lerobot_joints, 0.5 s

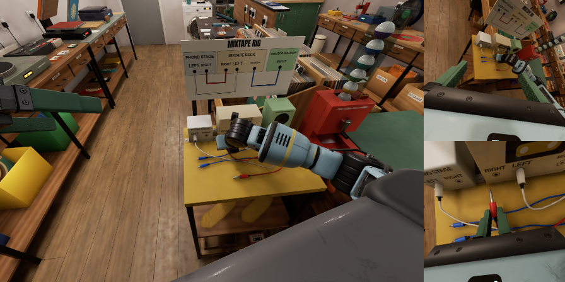R joints 63 40 -58 95 31 -74 57, 590 -264 871, 54 -8 -84, -15 -99 -1, 14. L joints 87 40 -33 135 -103 86 63, 408 97 1249, 53 -63 -56, -48 -77 42, 110. Torso joints 479. Base. Camera 138 -29 1403, 67 -25 -70, -35 -94 0
{"right_j1.pos": 62.8, "right_j2.pos": 40.0, "right_j3.pos": -58.0, "right_j4.pos": 95.1, "right_j5.pos": 31.2, "right_j6.pos": -73.7, "right_j7.pos": 56.9, "right_grip.pos": 12, "left_j1.pos": 87.1, "left_j2.pos": 40.4, "left_j3.pos": -33.2, "left_j4.pos": 134.8, "left_j5.pos": -103.2, "left_j6.pos": 86.0, "left_j7.pos": 62.8, "left_grip.pos": 100, "t1.pos": 478.9, "forward.pos": 0.0, "left.pos": 0.0, "turn_left.pos": 0.0}

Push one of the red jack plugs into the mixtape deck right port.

{"right_j1.pos": 65.0, "right_j2.pos": 37.2, "right_j3.pos": -59.3, "right_j4.pos": 90.1, "right_j5.pos": 29.7, "right_j6.pos": -74.6, "right_j7.pos": 60.0, "right_grip.pos": 0, "left_j1.pos": 87.2, "left_j2.pos": 40.4, "left_j3.pos": -33.1, "left_j4.pos": 134.8, "left_j5.pos": -103.1, "left_j6.pos": 86.0, "left_j7.pos": 62.8, "left_grip.pos": 100, "t1.pos": 478.5, "forward.pos": -0.1, "left.pos": 0.0, "turn_left.pos": 0.0}
